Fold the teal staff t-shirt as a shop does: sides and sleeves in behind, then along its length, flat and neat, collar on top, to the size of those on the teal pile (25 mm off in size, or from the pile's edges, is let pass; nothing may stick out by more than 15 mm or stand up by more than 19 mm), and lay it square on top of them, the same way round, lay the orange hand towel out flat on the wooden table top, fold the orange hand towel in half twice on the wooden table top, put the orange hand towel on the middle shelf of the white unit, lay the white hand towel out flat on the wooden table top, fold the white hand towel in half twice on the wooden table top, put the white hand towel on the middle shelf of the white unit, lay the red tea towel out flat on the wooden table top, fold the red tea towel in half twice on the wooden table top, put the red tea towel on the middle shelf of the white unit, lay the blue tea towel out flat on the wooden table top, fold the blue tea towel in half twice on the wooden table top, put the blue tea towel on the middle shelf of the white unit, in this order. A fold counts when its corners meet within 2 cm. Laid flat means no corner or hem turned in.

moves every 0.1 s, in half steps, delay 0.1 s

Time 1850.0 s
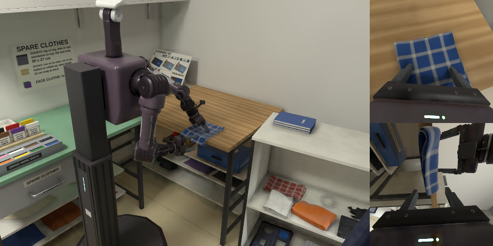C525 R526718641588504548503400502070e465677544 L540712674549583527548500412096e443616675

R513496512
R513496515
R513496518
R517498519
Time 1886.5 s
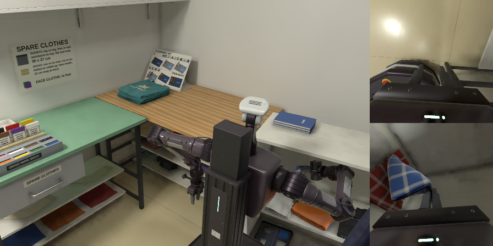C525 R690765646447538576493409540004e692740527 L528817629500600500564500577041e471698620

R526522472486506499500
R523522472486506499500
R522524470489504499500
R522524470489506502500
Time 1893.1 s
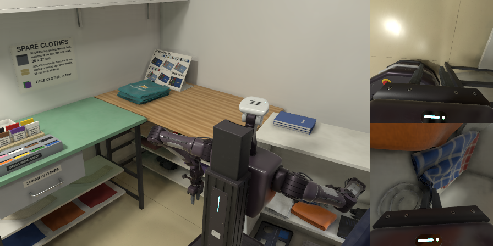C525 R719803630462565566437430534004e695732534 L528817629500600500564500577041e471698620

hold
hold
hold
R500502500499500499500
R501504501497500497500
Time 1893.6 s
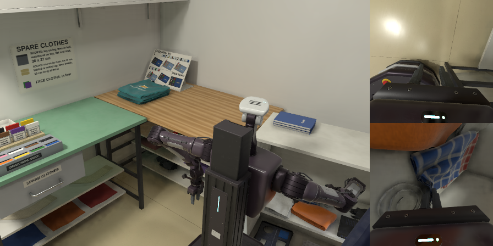C525 R718804630463566566437430534004e695732534 L528817629500600500564500577041e471698620

R501504501496500496500
R503506500495502494500
R503506500495502494500
R500504500
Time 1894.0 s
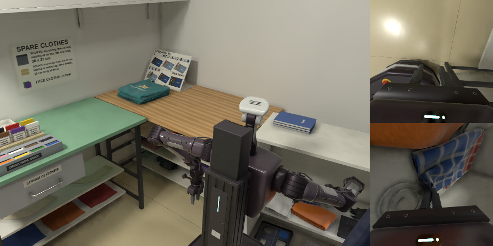C525 R719805631466569563435434537004e695732535 L528817629500600500564500577041e471698620

R499502501
hold
hold
R500498497
hold
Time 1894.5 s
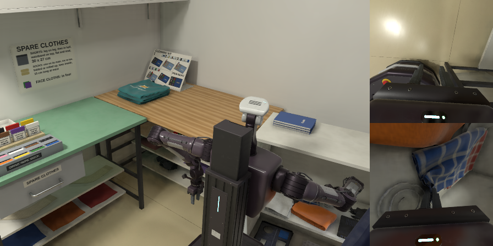C525 R719806631466570563435434537004e694732535 L528817629500600500564500577041e471698620

hold
R499498499499500499515
R499498499499500499512
hold
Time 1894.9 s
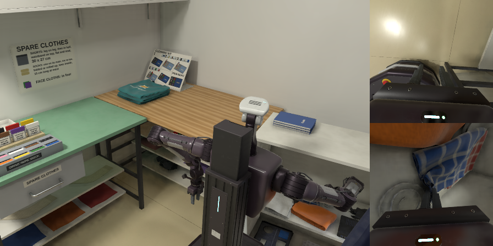C525 R719806631466570563435435538004e695732535 L528817629500600500564500577041e471698620

hold
hold
hold
hold
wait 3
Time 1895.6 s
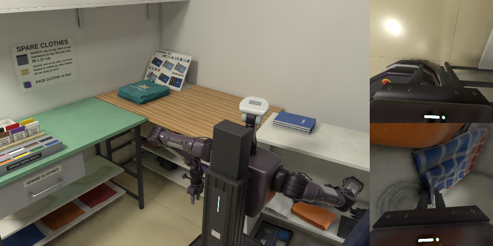C525 R719805631466570563434435538016e695732535 L528817629500600500564500577041e471698620

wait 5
R500500497
hold
hold
R502502496
R506502495
R510502491500502500500
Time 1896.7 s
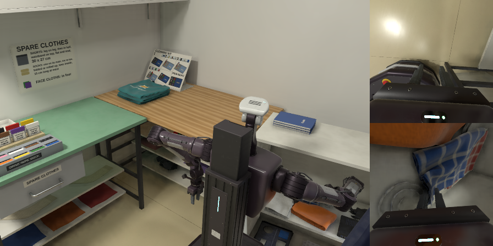C525 R720806631466570563435434538016e695732535 L528817629500600500564500577041e471698620

R513502488499502501500
R514500485500504503500
R514496485498504504500
R515490484497504503500
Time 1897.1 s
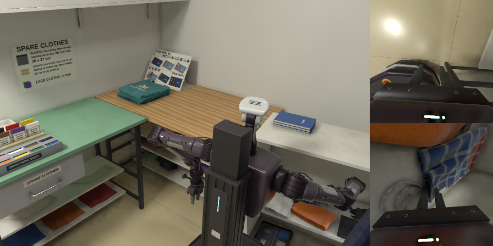C525 R723805628466569563437433540016e695731535 L528817629500600500564500577041e472698620

R512482487499502501500
R509470486500502503500e503496495
R508458488503502503500
R506450486503500503500
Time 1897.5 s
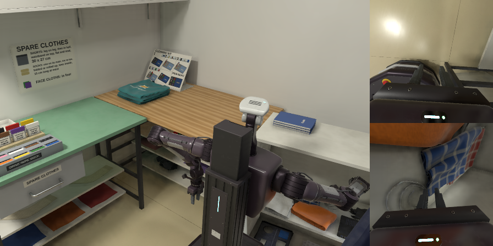C525 R725801626466569564439432541016e696730533 L528817629500600500564500577041e471698620

R505442485
R505444488501500501500
R502456490
R499476496
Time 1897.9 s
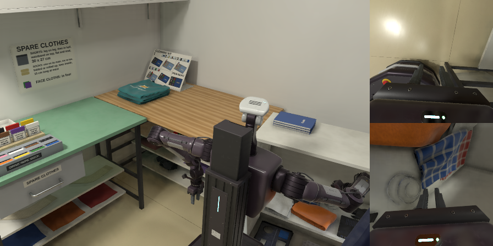C525 R727789623465568564440431540016e698727527 L528817629500600500564500577041e471698620

R499492499501500501500
hold
hold
R492482499501500501503
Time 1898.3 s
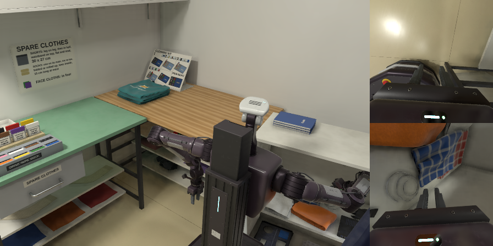C525 R727788623465568565440431540016e698727527 L528817629500600500564500577041e471698620

R483464499502500506508
R475446498505500509500
R469432501508498512513
R467426505508498512500
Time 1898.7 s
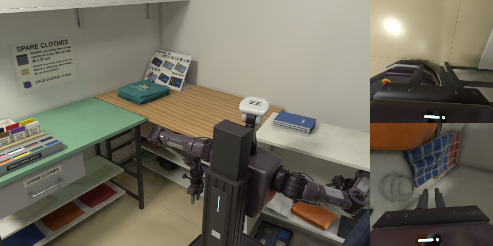C525 R722777623461563567444426537016e699726522 L528817629500600500564500577041e471698620

R470428508508500512517e505484479
R470432511512500516500
R474432513516500521522
R474434513517500525500
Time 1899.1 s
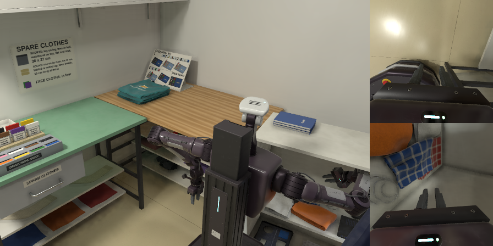C525 R716763625455554571452418532032e699724518 L528817629500600500564500577041e471698620

R475438514517500525500
R481452512513500521500
R487464509510500515500
R491480505507500507500
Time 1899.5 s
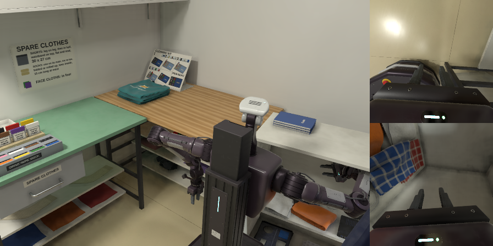C525 R711751628447537577468408522038e699726518 L528817629500600500564500577041e471698620

R496494501503498503503
hold
R499498499500500500500
hold
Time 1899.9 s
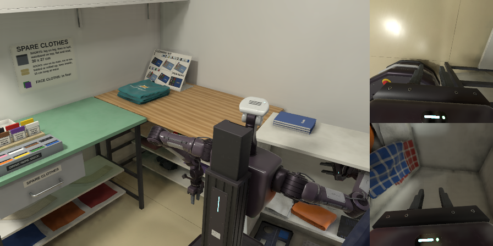C525 R711750629446535576469407521038e699726519 L528817629500600500564500577041e471698620

R500500497500500500503
hold
hold
hold
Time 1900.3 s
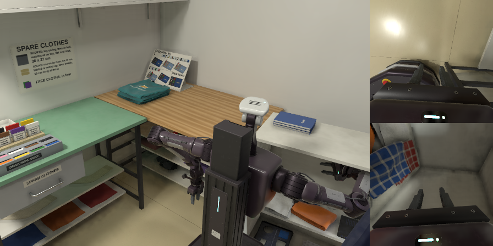C525 R711750629446535576469407521041e699726519 L528817629500600500564500577041e471698620

B495501500
B487503500
B477504500
B467506500
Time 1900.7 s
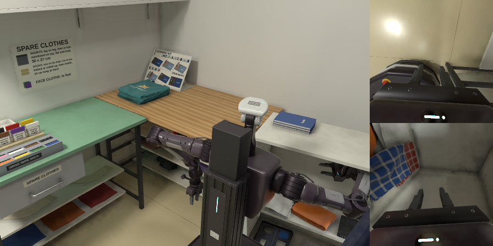C525 R706750624446535576469407521041e695726515 L523817624500600500564500577041e467698616

B459508499
B452509499
B446510499
B441511499
